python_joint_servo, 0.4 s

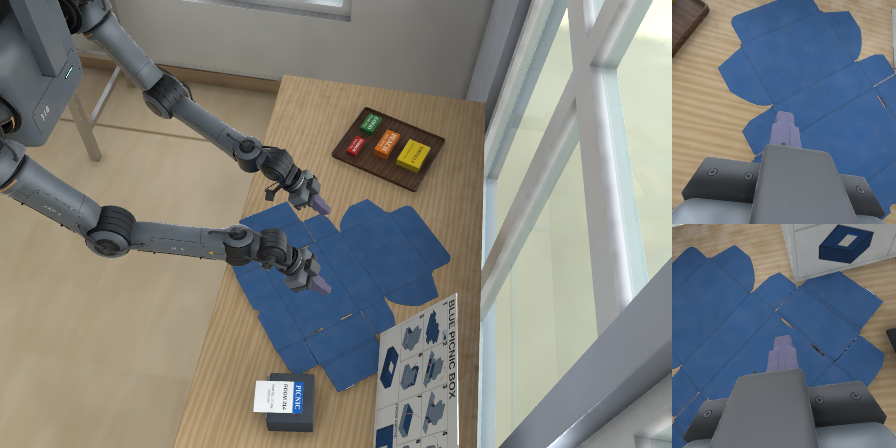R joints 35 1 -13 53 0 -49 13, 741 -186 909, 62 0 -79, 0 -100 0, 0. L joints 33 -5 -29 56 12 -53 19, 701 61 908, 61 0 -79, 0 -100 0, 0. Torso joints 543. Base. Camera 829 -965 2324, -5 57 -82, 99 15 4
right.servo_j([0.609, 0.015, -0.232, 0.917, 0.000, -0.858, 0.234])
right.gripper.move(0.000)
left.servo_j([0.568, -0.086, -0.503, 0.982, 0.202, -0.932, 0.335])
left.gripper.move(0.000)
torso.move(0.543)
base.move(0.000, 0.000, 0.000)

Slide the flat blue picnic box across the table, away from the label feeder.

right.servo_j([0.605, 0.016, -0.230, 0.940, -0.001, -0.877, 0.233])
left.servo_j([0.566, -0.084, -0.503, 1.004, 0.205, -0.951, 0.330])
torso.move(0.501)
